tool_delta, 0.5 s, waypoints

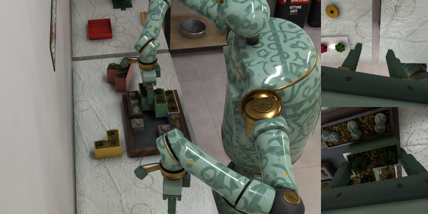R -44 1106 1341, 0 100 0, -15 0 99, 90. L 34 1018 773, 0 100 0, 6 0 100, 51. Base. Camera 1191, 0 66 75, 100 0 0

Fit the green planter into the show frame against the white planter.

R499500510500500500486 L500500500 B500500500
